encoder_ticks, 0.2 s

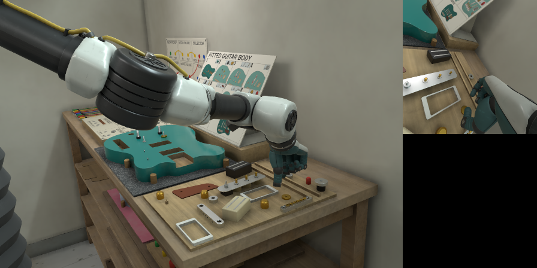R joints -4 61 64 74 -37 -14, 359 -682 885, 0 0 -100, 97 -25 0, 15, tips 17 26 107, 18 68 108, 7 44 74, -10 40 66, -21 39 59. Torso joints 457. Base. Camera -462 -683 1272, 93 22 -30, 21 -98 -7
1998,2745,2779,2887,1623,1893,15,17,26,107,18,68,108,7,44,74,-10,40,66,-21,39,59,457,0,0,2048

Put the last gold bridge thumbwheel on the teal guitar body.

2073,2713,2665,2960,1597,1713,15,17,26,107,18,68,108,7,44,74,-10,40,66,-21,39,59,457,0,0,2048
